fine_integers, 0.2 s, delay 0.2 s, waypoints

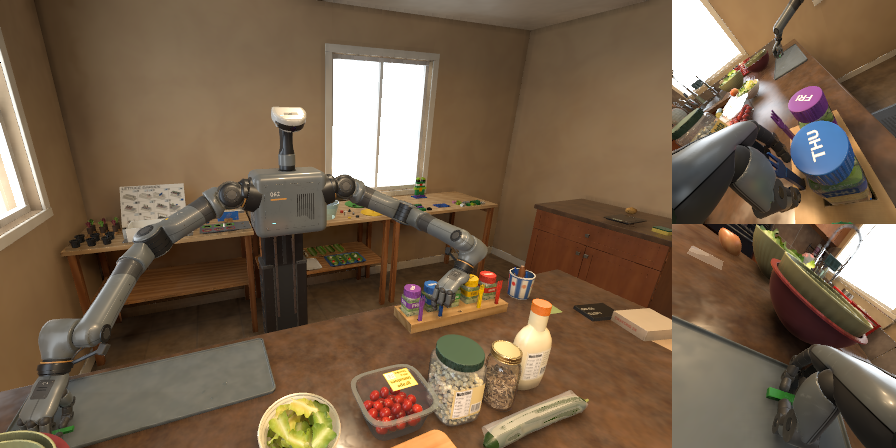R 550 -669 3, 1 1 -100, 95 -32 0, 2, tips 17 32 107, 25 56 108, 6 44 72, -13 40 64. L 521 417 82, -4 -2 -100, -29 96 -1, 21, tips 17 -21 124, 26 -72 125, 6 -43 73, -13 -40 65. Base. Camera 1289 -293 701, -88 35 -32, 37 93 1
55031,-66932,339,-25506,-18274,-202,153,1742,3183,10667,2475,5583,10836,560,4390,7220,-1314,4000,6411,52116,41746,8212,4548,-30615,234,2066,1686,-2059,12363,2580,-7206,12526,560,-4343,7282,-1314,-4020,6486,0,0,0

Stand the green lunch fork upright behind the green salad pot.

55039,-66930,330,-25515,-18297,-169,0,1742,3583,10667,2474,5192,10699,560,4394,6760,-1317,4002,5952,52112,41756,8608,4548,-30614,228,2107,1677,-1989,12363,2559,-7227,12524,560,-4416,7467,-1323,-4040,6647,-47,0,8
